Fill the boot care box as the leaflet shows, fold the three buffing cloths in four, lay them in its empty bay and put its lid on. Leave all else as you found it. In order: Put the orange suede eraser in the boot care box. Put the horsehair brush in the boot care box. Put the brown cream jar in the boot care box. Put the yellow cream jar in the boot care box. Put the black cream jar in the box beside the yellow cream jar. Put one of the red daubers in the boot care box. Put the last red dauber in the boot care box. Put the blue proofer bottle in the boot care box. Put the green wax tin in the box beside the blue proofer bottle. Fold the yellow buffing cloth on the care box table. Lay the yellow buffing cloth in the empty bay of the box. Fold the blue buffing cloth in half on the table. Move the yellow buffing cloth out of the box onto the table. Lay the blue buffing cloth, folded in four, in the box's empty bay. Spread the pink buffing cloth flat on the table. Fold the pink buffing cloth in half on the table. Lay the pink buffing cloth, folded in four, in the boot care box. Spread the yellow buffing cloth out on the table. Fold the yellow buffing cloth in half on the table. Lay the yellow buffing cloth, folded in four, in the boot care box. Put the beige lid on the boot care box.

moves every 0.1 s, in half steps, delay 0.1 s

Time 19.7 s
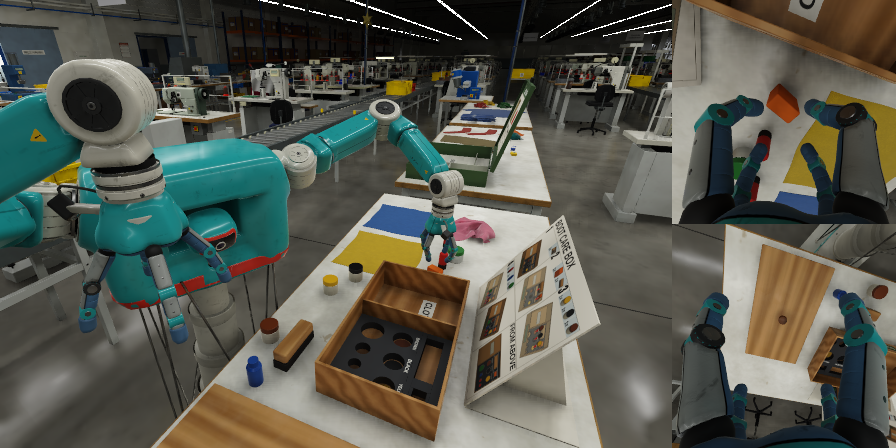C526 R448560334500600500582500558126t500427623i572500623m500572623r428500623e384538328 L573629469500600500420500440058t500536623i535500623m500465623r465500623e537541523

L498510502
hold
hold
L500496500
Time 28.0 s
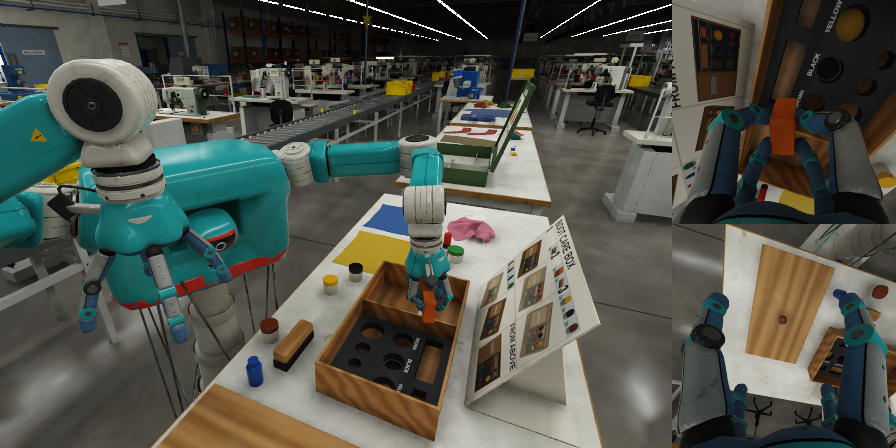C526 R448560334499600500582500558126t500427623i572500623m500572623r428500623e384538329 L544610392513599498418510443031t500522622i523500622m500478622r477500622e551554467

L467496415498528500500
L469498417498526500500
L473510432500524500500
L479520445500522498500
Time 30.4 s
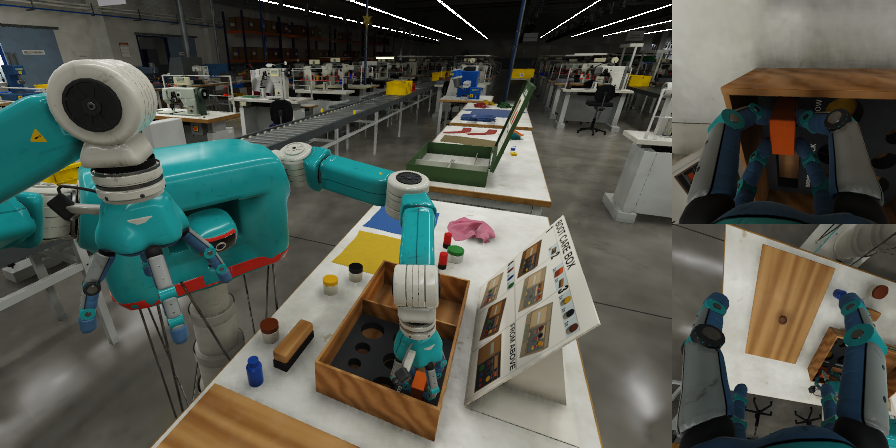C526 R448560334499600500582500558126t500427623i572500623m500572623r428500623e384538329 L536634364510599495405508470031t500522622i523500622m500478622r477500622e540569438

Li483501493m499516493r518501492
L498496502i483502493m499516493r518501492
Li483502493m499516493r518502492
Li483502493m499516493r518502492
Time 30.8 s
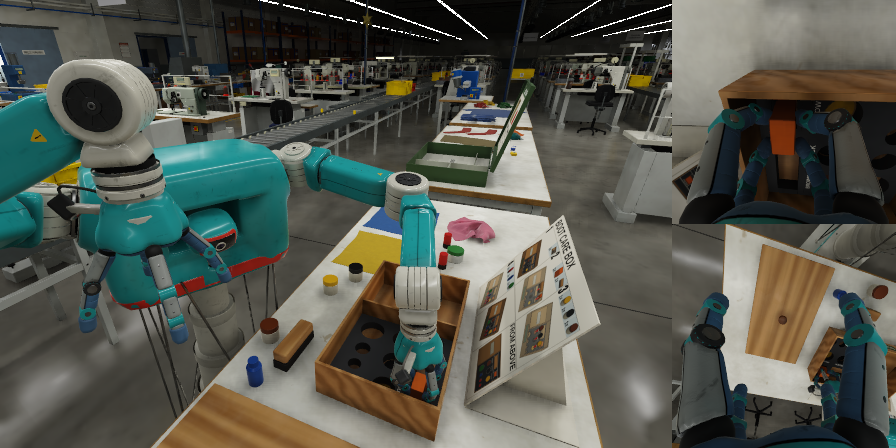C526 R448560334499600500582500558126t500427623i572500623m500572623r428500623e384538329 L535635364509599496405507471031t500522622i523500622m500478622r477500622e540570438

L500496502i483502493m499516493r518502492
L501496504i483502493m499516493r518502492
L501498504i483502493m499516493r518502492
L501500504i483502493m499516493r518502492
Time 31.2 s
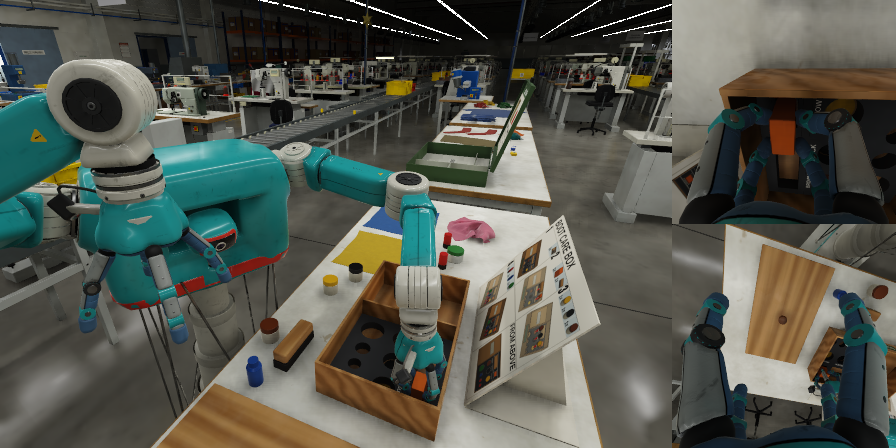C526 R448560334499600500582500558126t500427623i572500623m500572623r428500623e384538329 L536635364509599496405508471031t500522622i523500622m500478622r477500622e540569438

Li483502493m499516493r518502492
Li483502493m499516493r518502492
Li483502493m499516493r518502492
Li483502493m499516493r518502492
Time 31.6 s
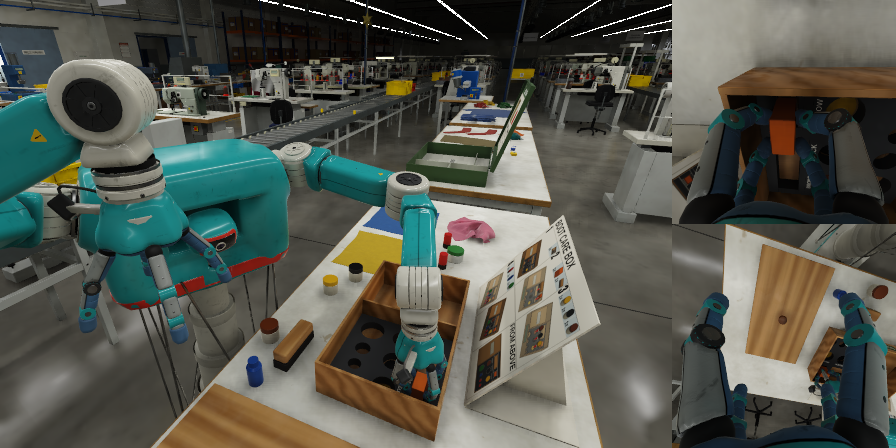C526 R448560334499600500582500558126t500427623i572500623m500572623r428500623e384538328 L536635365509599496405508471031t500522622i523500622m500478622r477500622e540570438

Li483502493m499516493r518502492
Li483502493m499516493r518502492
L498500502i483502493m499516493r518502492
L496502501i483502493m499516493r518502492
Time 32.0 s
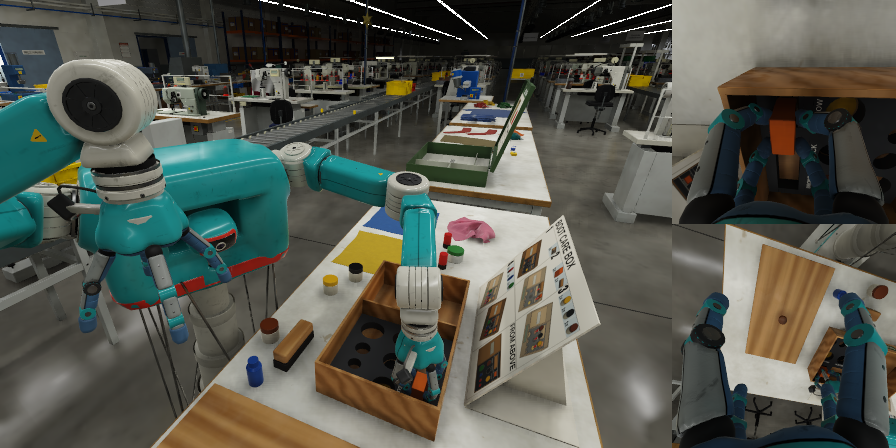C526 R448560334499600500582500558126t500427623i572500623m500572623r428500623e384538328 L536635365509599496405508471031t500522622i523500622m500478622r477500622e540570438

L496504501i483502493m499516493r518502492
L498504502i483502493m499516493r518502492
L500506502i483502493m499516493r518502491
L500506502i483502493m499516493r518502491
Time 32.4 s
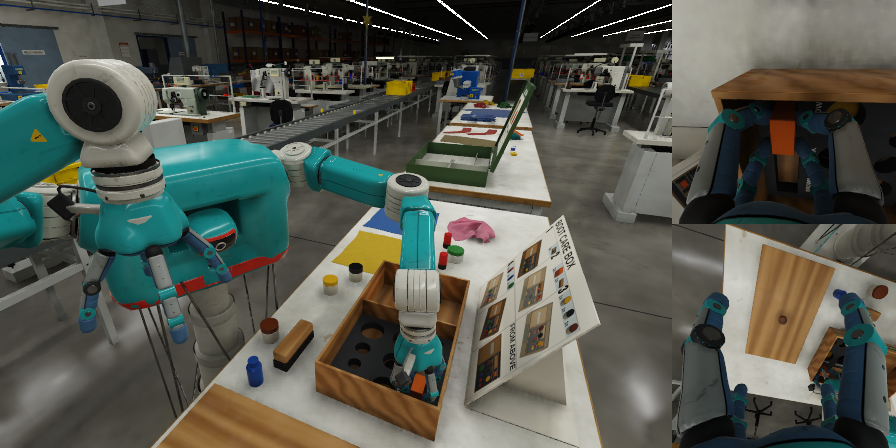C526 R448560334499600500582500558126t500427623i572500623m500572623r428500623e384538328 L536637364509599496405507471031t500522622i523500622m500478622r477500622e540570438

Li483502493m499516493r518502492
Li483502493m499516493r518502492
Li483502493m499516493r518502492
Li483502493m499516493r518502491
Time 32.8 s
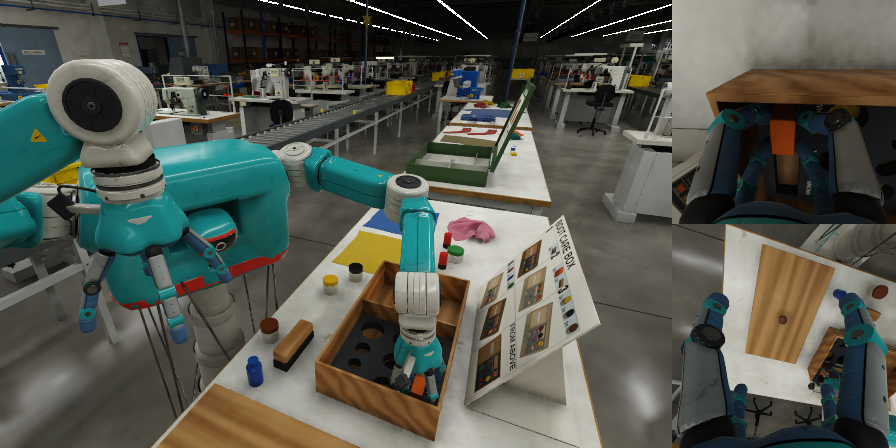C526 R448560334499600500582500558126t500427623i572500623m500572623r428500623e384538328 L536638365509599496405507471031t500522622i523500622m500478622r477500622e540571438

Li483502493m499516493r518502491
L498498500i483502493m499516493r518502491
L498502500i483502493m499516493r518502492
L498504502i483502493m499516493r518502492
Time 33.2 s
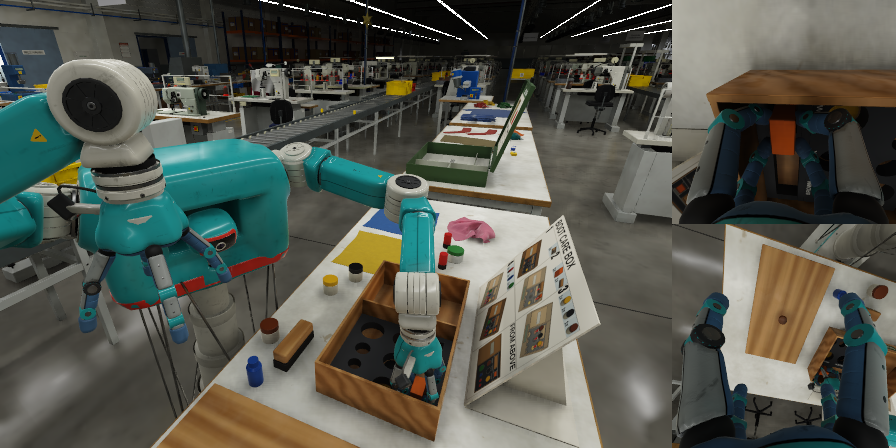C526 R448560334499600500582500558126t500427623i572500623m500572623r428500623e384538328 L536638364509599496405508471031t500522622i523500622m500478622r477500622e539571438

L500504502i483502493m499516493r518502492
L500502502i483502493m499516493r518502492
L498502502t500490496i487502495m499513495r514502494
L498500500t500497499i495501499m500504499r505501499
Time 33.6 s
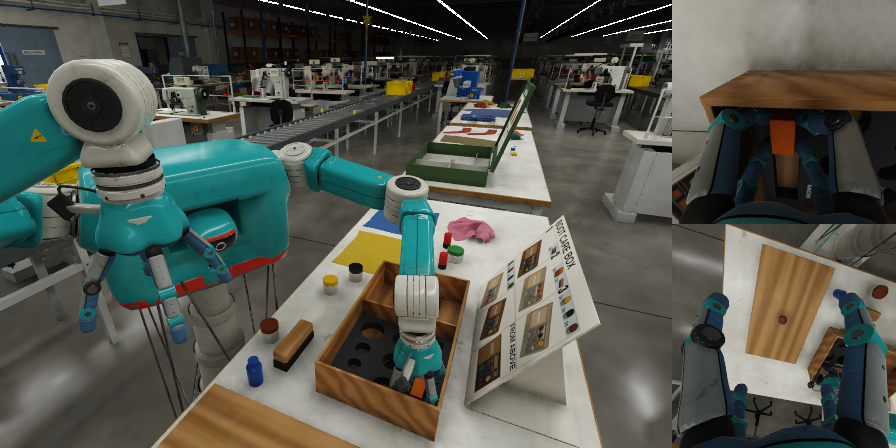C526 R448560334499600500582500558126t500427623i572500623m500572623r428500623e384538328 L536639364509599496405507471031t500522622i523500622m500478622r477500622e539572438

Lt500501500i501500500m500499500r499500500
Lt500502500i502500500m500498500r498500500
Lt500503500i503500500m500497500r497500500
hold
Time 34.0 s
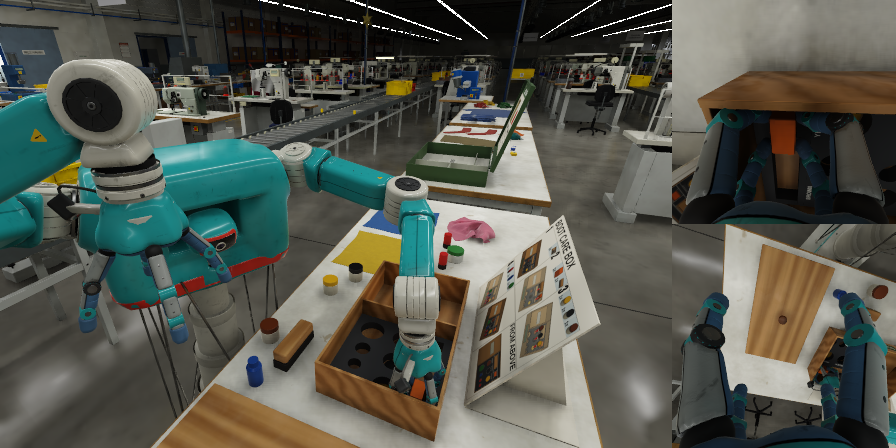C526 R448560334499600500582500558126t500427623i572500623m500572623r428500623e384538328 L536640364509599496405508471036t500525623i526500623m500475623r474500623e539572438

hold
Li501500499
Lt500500499r500500499
hold
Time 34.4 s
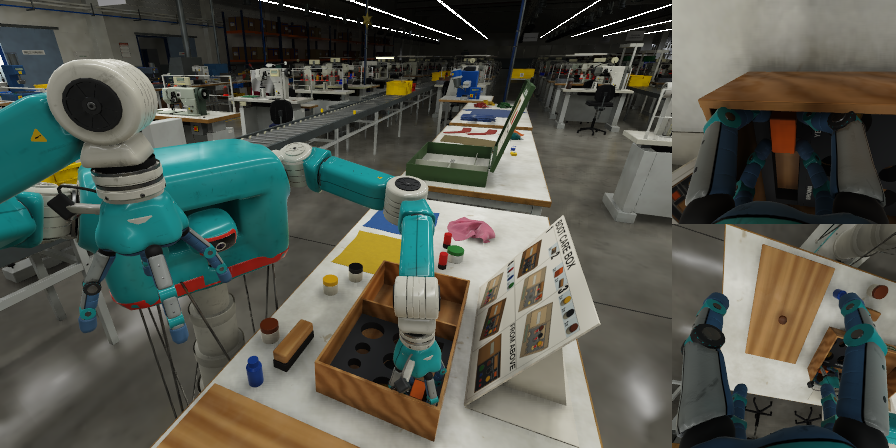C526 R448560334499600500582500558126t500427623i572500623m500572623r428500623e384538328 L536640364509599496405507471039t500526623i527500622m500474623r473500623e539572438

hold
hold
Lt500501500
hold
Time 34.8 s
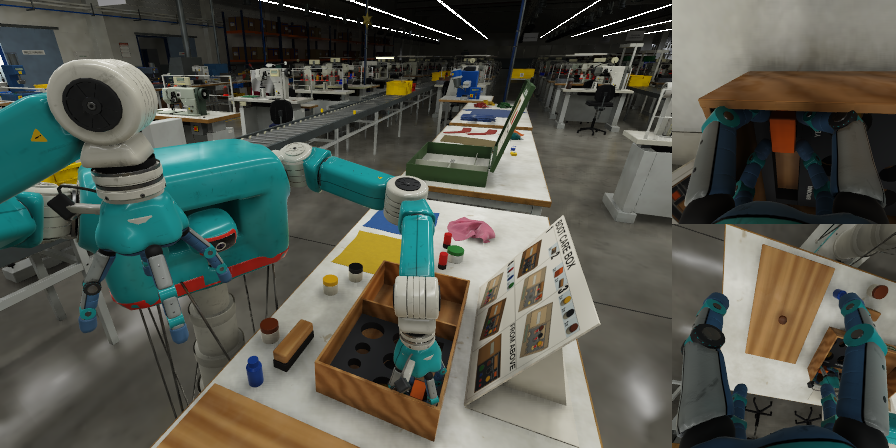C526 R448560334499600500582500558126t500427623i572500623m500572623r428500623e384538329 L536640364509599496405507471038t500525622i527500622m500474623r473500622e539572438

hold
R499502508500496500500t500508500i492500500m500492500r508500500 L498492502
R500506516500492500500t500512500i488500500m500488500r512500500e498496500 L498486502
R502512527500488500500t500511500i489500500m500489500r511500500e494488501 L498482502i499500500
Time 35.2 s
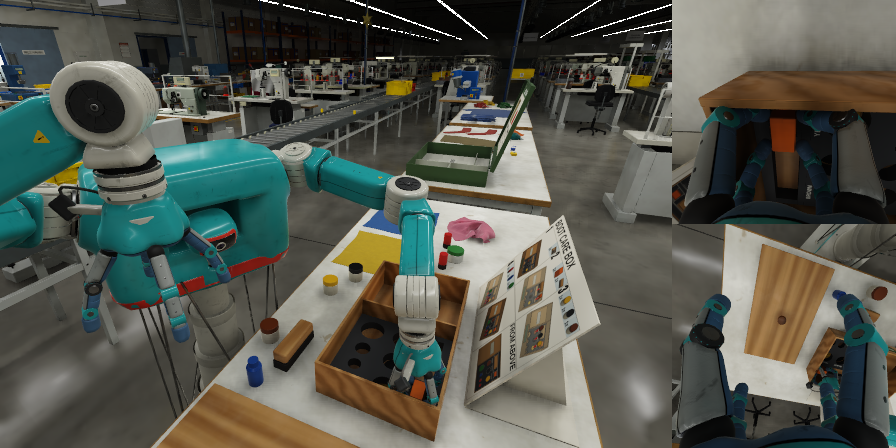C526 R448561336499600500580500560118t500434624i565500624m500565624r435500624e384538328 L536639364509599496405507471039t500526622i527500622m500474623r473500622e539571438

R503518535500484500500t500509499i490500499m500490499r510500499e492484503 L498480502
R506526545500478500500t500506500i490500500m500490500r510500500e495486503 L497480504t500501501i500500501r500500501
R509530554500474500500t500505500i489500500m500489500r511500500e499482506 L498480502m500499500r499500501
R510534560500470500500t500505500i488500500m500488500r512500500e501478508 L498478502t500501501i501500501
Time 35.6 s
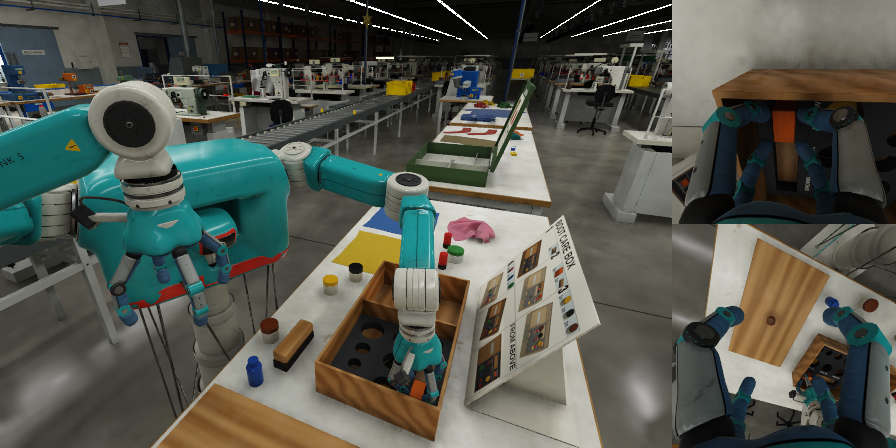C526 R450567344499600500570501571096t500444623i553500623m500553623r447500623e383534329 L535635364509599496405508471040t500527623i527500623m500473623r473500623e540569438

R507538564500468498500t500506500i489500500m500489500r511500500e509488507 L497476504t500501500m500498500
R507540566500466498500t500508500i489500500m500489500r511500500e518504504 L497470504r499500500
R509540566500466500500t500508500i495500500m500495500r505500500 L495466503t500504500i504500500m500495500r496500500
R511540564500468500500t500509500i495500500m500495500r505500500 L495466505500498500500t500512500i512500500m500488500r487500500
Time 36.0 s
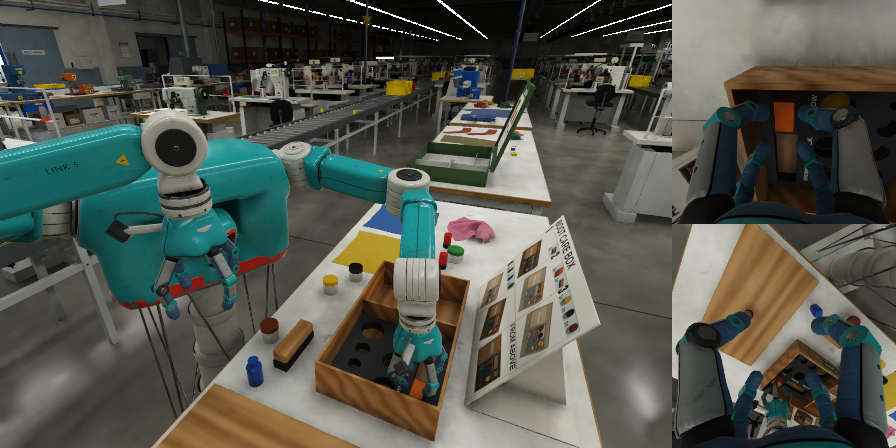C526 R452576358499600500550500586076t500452623i541500623m500541623r459500623e386534331 L535629365509599496405508471044t500529623i528500623m500471623r472500623e540567439

R509540564500468500500t500508500i496500500m500496500r504500500 L495470507500496502500t500520500i520500500m500480500r480500500
R509538564500468500500t500501500i493500499m500493499r507500499 L495470509501490504500t500525500i526500500m500475500r474500500
R509538566500466500500t500511498i479500495m500479495r521500495 L494468511501486504500t500527500i528500500m500472500r472500500
R509540566500466498500t500504499i495500499m500495499r505500499 L494464513501482506500t500525500i527500500m500472500r472500500
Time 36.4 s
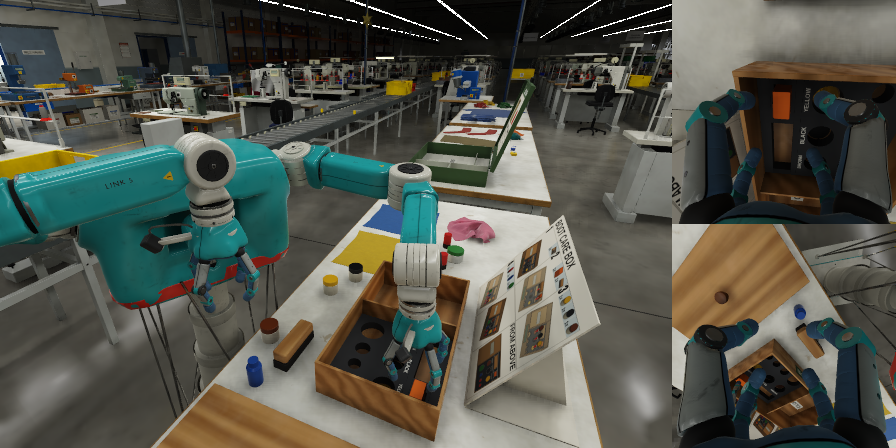C526 R454585372499600500527500596060t500459623i533500622m500533622r467500622e395539333 L534623366507600497407506464096t500555624i554500624m500446624r446500624e541563440

R509540564500468498500t500515497i486500496m500486496r514500496 L492462517501478506500i519500499
R509538564500468500500t500498501i511500502m500511502r489500502 L487460520503478506500
R509538566500468500500t500497501 L487462524503478508500t500504499
R509540566500468500500 L485468524501476506500t500501500
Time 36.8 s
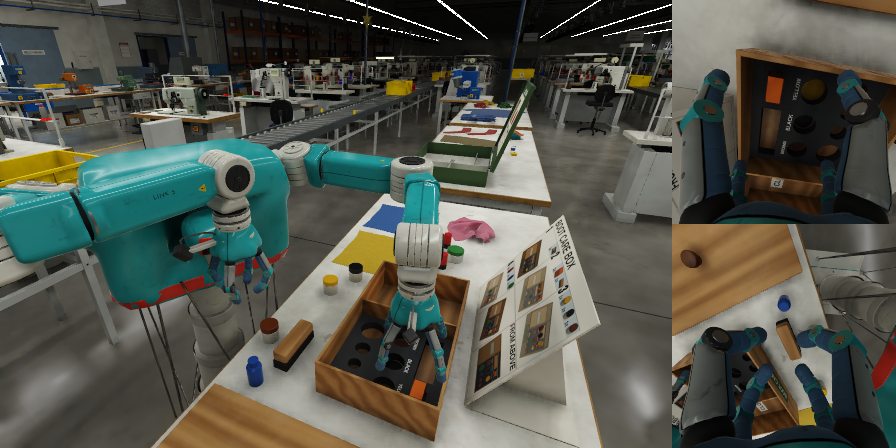C526 R457595386500600500503500600054t500465623i532500622m500532622r468500622e404544337 L532615371502600499414501450126t500572623i572500623m500427623r427500623e543560443

R507540564500468500500 L483476524501476504500t500501500
R506540557500468500500 L481480522500476502500
R507538553500468498500 L481484522500476500500
R506538545500472498500 L479486523500476500500
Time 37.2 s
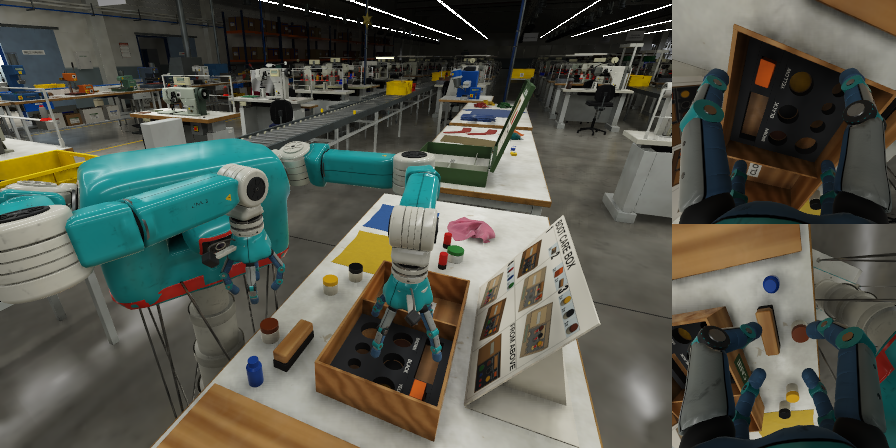C526 R459604398500600500478500598062t500463623i538500623m500538623r462500623e413549342 L528611375501600500424500435126t500573623i572500623m500427623r427500623e545558446

R503534537500480500500 L476486525500476500500
R501536535502490500500 L476488527500476500500
R502540533e520520517 L476490525500478500500
R500542530e522520519 L478490525500478500500
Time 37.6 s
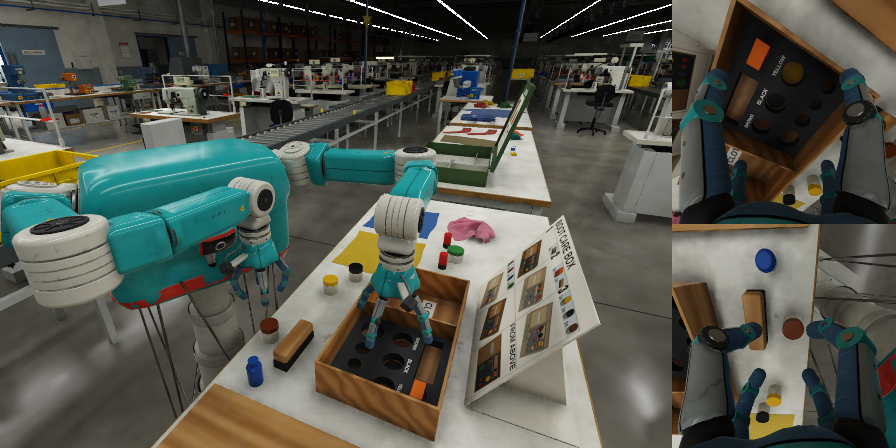C526 R459612405500600500469500595062t500463623i538500623m500538623r462500623e417553346 L524609380501600500435500424126t500573623i572500623m500427623r427500623e546557449

R498546528e518520519 L479490523500478500500
R497548524e514528514 L481492522500482500500
R497546520 L483490518500484500500
R497546520 L486494514500486500500
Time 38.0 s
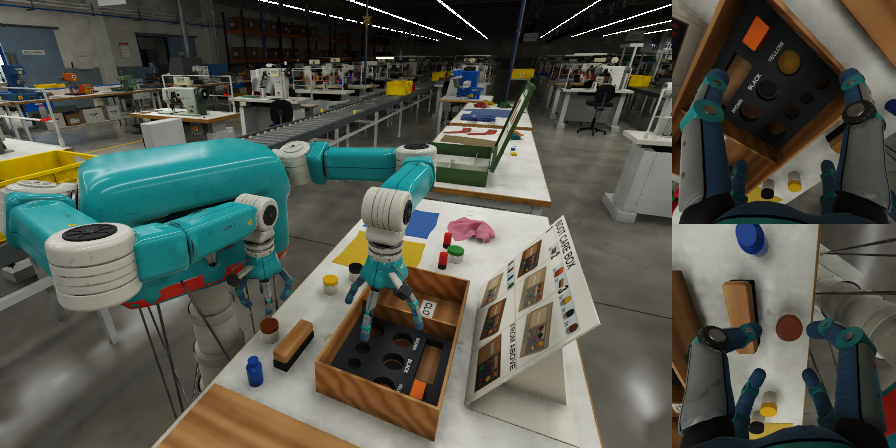C526 R459623411500600500469500595062t500463623i538500623m500538623r462500623e422559350 L519608385501600500449500414126t500573623i572500623m500427623r427500623e547555452

R498540518 L488494511500490500500
R498530514 L491496509500494500500
R499518510 L495496507500496500500
R497508506 L497496504
